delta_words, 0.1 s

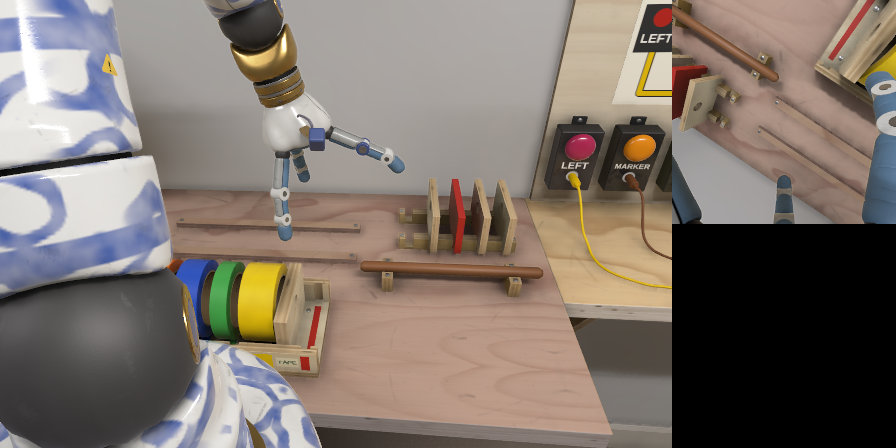R -31 370 595, 28 96 -3, -95 29 11, 142, tips 0 -112 126, 75 43 145, -74 43 145. Base. Camera 527, -2 58 82, 100 4 0

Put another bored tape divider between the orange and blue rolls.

R right 48 away 25 tipaway 0t500501501i500500500m500500500 B500500500
